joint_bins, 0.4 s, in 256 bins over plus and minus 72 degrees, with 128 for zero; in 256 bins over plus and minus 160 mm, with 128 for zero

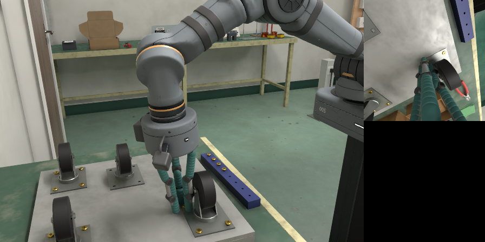R joints -43 40 53 70 -23 75 56, 605 126 826, -11 -4 -99, -95 -30 12, 15. Torso joints 694. Base. Camera 754 651 1215, -26 -90 -36, -96 29 -2

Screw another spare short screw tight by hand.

128 130 129 126 129 130 143 0 128 128 128 128
